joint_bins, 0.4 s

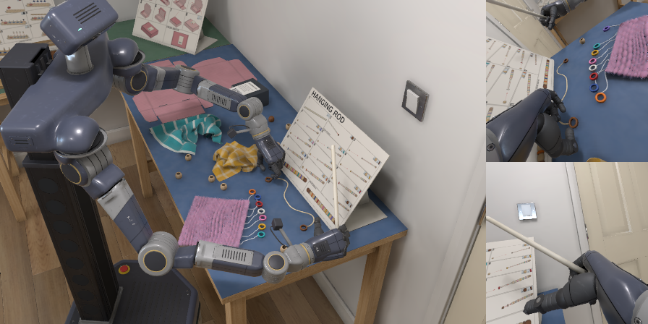R joints 25 44 -33 42 128 -35 -61, 740 -166 904, 48 78 -40, 80 -20 57, 38, tips 60 -13 115, 20 40 66, 6 40 64, -10 37 59, -15 24 70. L joints 56 61 -91 87 73 -51 -20, 526 173 805, 0 0 -100, -68 73 0, 20, tips 16 -22 107, 17 -71 108, 6 -44 74, -10 -40 66, -21 -39 60. Torso joints 542. Base. Camera 560 -1169 1953, -7 77 -63, 100 7 -2

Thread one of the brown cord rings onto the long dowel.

128 129 128 127 128 127 128 100 128 128 128 128 128 128 128 128 128 128 128 128 128 128 128 128 128 128 128 127 128 128 54 128 128 128 128 128 128 128 128 128 128 128 128 128 128 128 128 128 128 128
